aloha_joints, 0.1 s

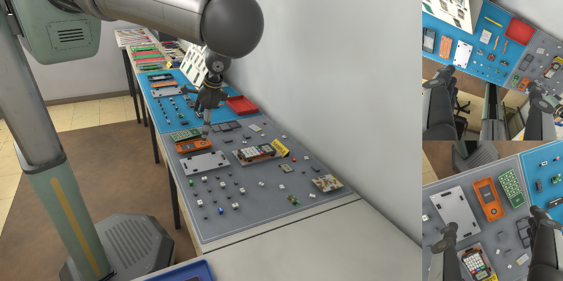R joints 63 73 -83 125 -68 -6 83, 361 -270 125, -4 27 -96, 58 79 20, 126, tips 0 -75 145, 23 74 147, 0 74 147, -23 74 147. L joints 130 4 -125 74 -72 47 -115, 595 52 429, 0 0 -100, 0 -100 0, 126, tips 0 76 145, 23 -74 147, 0 -74 147, -23 -74 147. Torso joints 881. Base. Camera -113 -866 557, 54 63 -56, 76 -65 0
[2.270, 0.069, -2.188, 1.292, -1.252, 0.815, -2.009, 1.00, 0.000, 0.076, 0.145, 0.023, -0.074, 0.147, 0.000, -0.074, 0.147, -0.023, -0.074, 0.147, 1.098, 1.274, -1.456, 2.186, -1.184, -0.099, 1.450, 1.00, 0.000, -0.075, 0.145, 0.023, 0.074, 0.147, 0.000, 0.074, 0.147, -0.023, 0.074, 0.147, 0.881, 0.000, 0.000, 0.000]

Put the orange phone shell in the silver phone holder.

[2.270, 0.069, -2.188, 1.292, -1.252, 0.815, -2.008, 1.00, 0.000, 0.076, 0.145, 0.023, -0.074, 0.147, 0.000, -0.074, 0.147, -0.023, -0.074, 0.147, 1.209, 1.185, -1.625, 2.207, -1.166, -0.172, 1.487, 1.00, 0.000, -0.075, 0.145, 0.023, 0.074, 0.147, 0.000, 0.074, 0.147, -0.023, 0.074, 0.147, 0.882, 0.000, 0.000, 0.000]
